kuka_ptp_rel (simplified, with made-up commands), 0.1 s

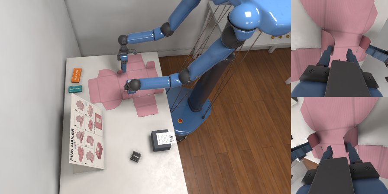R joints 2 20 67 28 -82 -4, 571 -126 871, 10 47 -88, 1 -88 -47, 50. L joints -8 20 66 28 -77 5, 570 47 873, 11 -47 -87, 0 -88 48, 51. Torso joints 787. Base. Camera 708 859 2180, -16 -47 -87, -97 23 5

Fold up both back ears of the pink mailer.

R: PTP_REL {A1 -0.52, A2 -1.21, A3 -0.88, A4 1.05, A5 4.08, A6 -1.18}
R: GRIP(60.1)
L: PTP_REL {A1 -0.83, A2 -0.98, A3 -1.10, A4 0.58, A5 4.13, A6 -0.90}
L: GRIP(50.2)
